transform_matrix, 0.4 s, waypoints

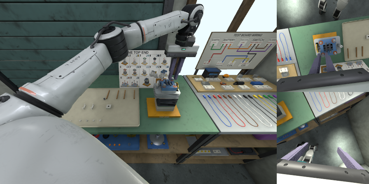R 405 -302 299, 0 0 -100, 0 -100 0, 128. L 600 131 230, 0 0 -100, -56 83 0, 19. Base. Head 34 42. Camera 139 47 506, 62 42 -67, 56 -83 0
right matrix: 1.000 -0.002 -0.001 0.405 -0.002 -1.000 0.001 -0.302 -0.001 -0.001 -1.000 0.299; gripper: 0.128
left matrix: -0.827 -0.562 0.001 0.600 -0.562 0.827 0.000 0.131 -0.001 0.000 -1.000 0.230; gripper: 0.019
base: 0.000 0.000 0.000
head: 0.593 0.731

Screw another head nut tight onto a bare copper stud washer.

left matrix: -0.115 -0.993 0.000 0.600 -0.993 0.115 0.002 0.131 -0.002 0.000 -1.000 0.230
